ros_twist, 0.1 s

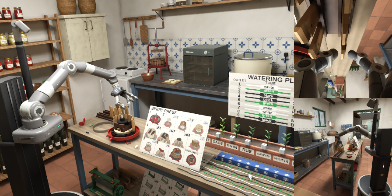R 477 579 128, 42 -18 -89, 46 89 4, 22, tips 0 -24 176, 30 125 157, 0 22 178, -30 125 157. Base. Camera 1147 -1282 799, -24 92 -30, 97 23 -8

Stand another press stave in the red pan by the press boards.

twist: {linear: {x: 0.000, y: 0.000, z: 0.000}, angular: {x: 0.00, y: 0.00, z: 0.00}}
gripper: {position: 0.022}
thumb: {thumb_x: 0.000, thumb_y: 0.000, thumb_z: 0.000}
index: {index_x: 0.000, index_y: 0.000, index_z: 0.000}
middle: {middle_x: 0.000, middle_y: 0.000, middle_z: 0.000}
ring: {ring_x: 0.000, ring_y: 0.000, ring_z: 0.000}
cmd_vel: {linear: {x: 0.000, y: 0.000}, angular: {z: 0.00}}
